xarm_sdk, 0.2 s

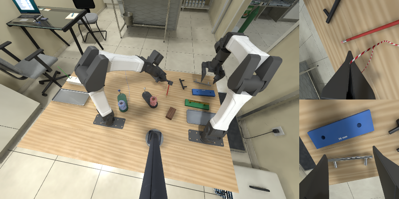R 397 -296 118, -4 1 -100, 6 100 1, 75. L 379 -27 96, 44 -46 -77, -54 55 -64, 0. Camera -94 11 629, 49 8 -87, 17 -99 0
right.set_servo_cartesian([397.1, -296.3, 118.4, 179.4, -2.6, 176.5])
right.set_gripper_position(850)
left.set_servo_cartesian([379.2, -26.7, 95.7, -140.4, -0.3, -135.9])
left.set_gripper_position(0)

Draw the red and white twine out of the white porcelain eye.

left.set_servo_cartesian([378.2, -24.8, 68.3, -150.2, 0.1, -135.7])
